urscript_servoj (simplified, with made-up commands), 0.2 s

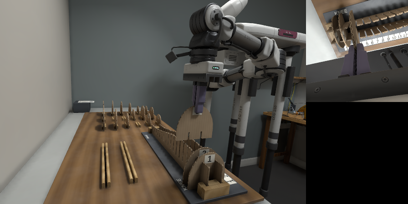R joints -94 103 80 85 77 101 7, 594 426 210, 0 -1 -100, -1 -100 1, 3. Torso joints 615. Base. Camera 842 786 286, -31 -94 -16, -95 30 5
servoj([-1.6454, 1.7940, 1.4035, 1.4886, 1.3505, 1.7545, 0.1225])
rq_move(249)
set_torso([0.615])
set_base([0.000, 0.000, 0.0000])

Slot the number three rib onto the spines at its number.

servoj([-1.6478, 1.7808, 1.4195, 1.4515, 1.3741, 1.7421, 0.1617])
rq_move(255)
set_base([0.000, 0.000, -0.0006])
